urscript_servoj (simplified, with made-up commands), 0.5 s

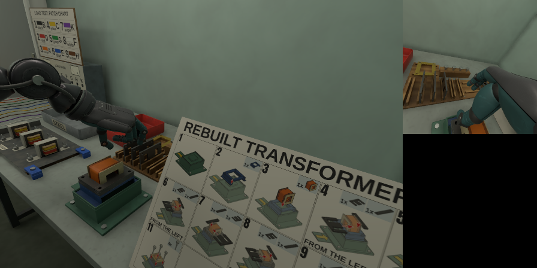R joints 14 94 59 -7 -47 30, 720 -162 146, 27 13 -95, 78 -61 14, 58, tips 15 10 122, 24 85 123, 6 83 123, -8 32 78, -18 32 70. Torso joints 633. Base. Camera 416 -563 402, 79 45 -42, 53 -84 8
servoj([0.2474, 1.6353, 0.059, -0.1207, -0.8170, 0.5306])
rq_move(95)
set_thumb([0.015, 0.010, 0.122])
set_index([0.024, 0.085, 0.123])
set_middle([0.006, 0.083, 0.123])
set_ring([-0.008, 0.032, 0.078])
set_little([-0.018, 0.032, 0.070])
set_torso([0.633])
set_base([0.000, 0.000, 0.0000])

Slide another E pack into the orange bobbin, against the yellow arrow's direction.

servoj([-0.0429, 1.5307, 0.122, -0.7605, -1.0236, 1.9241])
rq_move(171)
set_thumb([0.015, 0.023, 0.122])
set_index([0.024, 0.067, 0.123])
set_middle([0.006, 0.067, 0.123])
set_little([-0.018, 0.033, 0.071])
